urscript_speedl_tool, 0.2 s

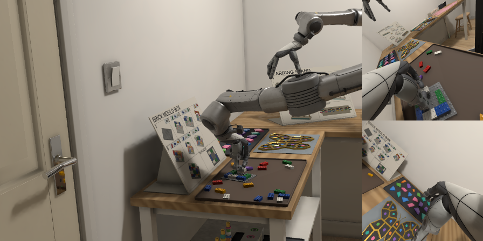R 427 231 2014, 0 100 0, -97 0 23, 104, tips 9 -10 133, 25 112 135, 7 113 135, -11 113 131. L 178 498 1598, 7 100 -4, -56 1 -83, 1, tips 18 -38 122, 19 -64 123, 7 -47 72, -11 -44 64. Camera 528, -1 19 98, 100 6 0

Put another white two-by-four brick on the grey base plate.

speedl(in_tool([0.000, 0.000, 0.000, 0.00, 0.00, 0.00]), a=5) # right
rq_move(0) # right
set_thumb([0.000, 0.000, 0.000]) # right
set_index([0.000, 0.000, 0.000]) # right
set_middle([0.000, 0.000, 0.000]) # right
set_ring([0.000, 0.000, 0.000]) # right
speedl(in_tool([-0.005, -0.005, 0.020, -0.27, 0.03, -0.02]), a=5) # left
rq_move(255) # left
set_thumb([0.000, 0.000, 0.000]) # left
set_index([0.000, 0.000, 0.000]) # left
set_middle([0.000, 0.000, 0.000]) # left
set_ring([0.000, 0.000, 0.000]) # left
